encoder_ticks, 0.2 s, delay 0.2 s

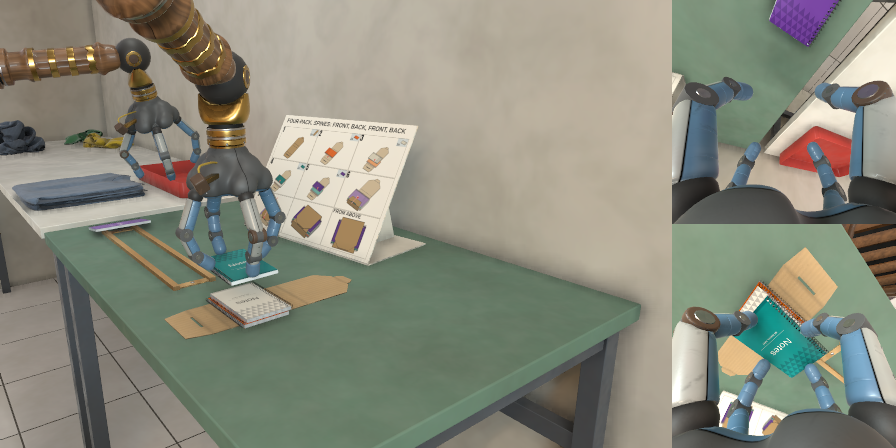R joints 15 61 -111 85 61 -68 -41, 561 72 888, 1 1 -100, -54 84 1, 106, tips 0 -63 179, 45 0 175, 0 63 179, -45 0 175. L joints -34 -40 64 116 24 -83 1, 299 659 942, 13 25 -96, -93 -32 -21, 120, tips 0 70 179, 70 0 179, 0 -70 179, -70 0 178. Torso joints 590. Base. Camera 705 -793 1184, 2 96 -27, 100 -3 -1
2216,2747,780,3016,2739,1276,1582,106,0,-63,179,45,0,175,0,63,179,-45,0,175,1656,1596,2775,3371,2321,1104,2056,120,0,70,179,70,0,179,0,-70,179,-70,0,178,590,0,0,2048

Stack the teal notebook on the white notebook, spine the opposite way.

2212,2734,771,2963,2750,1295,1509,92,0,-50,176,44,0,175,0,43,175,-44,0,175,1656,1596,2775,3370,2322,1104,2056,121,0,70,179,70,0,179,0,-70,178,-69,0,178,590,0,0,2048
